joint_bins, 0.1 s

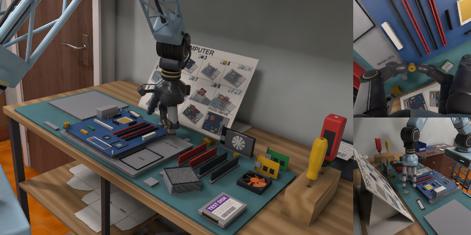R joints 1 34 25 105 -18 44 -36, 679 215 42, 1 3 -100, 34 94 4, 16, tips 0 -21 158, 30 122 160, 0 18 160, -30 125 157. Torso joints 464. Base. Camera 79 -598 514, 57 72 -39, 80 -59 8

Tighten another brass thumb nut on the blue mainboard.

128 128 128 128 128 128 128 0 128 131 126 128 126 129 128 123 125 128 126 130 128 128 128 128
